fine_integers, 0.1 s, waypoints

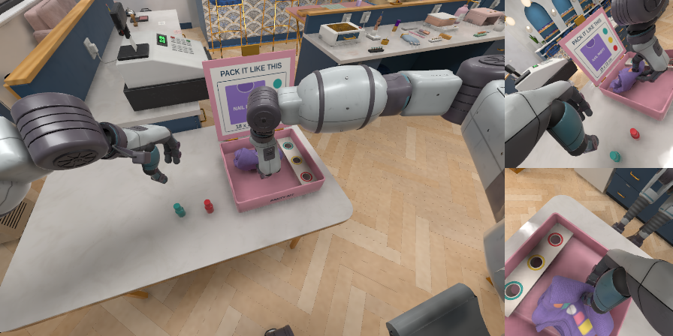R 596 -209 96, 60 -1 -80, -80 2 -60, 3, tips 23 48 152, 30 71 154, 6 71 154. L 570 77 216, 0 -1 -100, -88 48 -1, 44, tips 21 -26 153, 30 -90 155, 5 -90 155. Base. Head -20 52. Camera 194 -26 620, 58 -21 -79, -34 -94 0
59596,-20883,9643,-18342,18745,-6252,284,2304,4783,15191,2961,7131,15390,595,7084,15353,57035,7740,21553,-16044,27007,-98,4428,2080,-2558,15285,3013,-9024,15453,543,-9028,15465,0,0,0,-3494,9060

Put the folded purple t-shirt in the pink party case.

57873,-20833,8902,-18228,18744,-6439,0,2233,5584,14955,2944,6481,15173,647,6869,15248,57034,7741,21552,-15914,27072,-98,4459,2094,-2530,15287,3007,-8976,15448,549,-8985,15458,4,-39,0,-3469,9066
